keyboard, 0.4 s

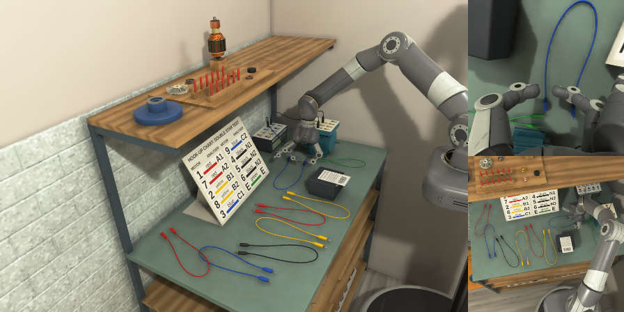R 265 855 1416, -9 99 -11, -94 -5 35, 20, tips 0 -23 158, 30 125 157, 0 21 160, -30 125 156. Base. Camera 910, -3 49 87, 100 6 0

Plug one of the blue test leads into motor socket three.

> d13 f1 w42 i4 q1 l1
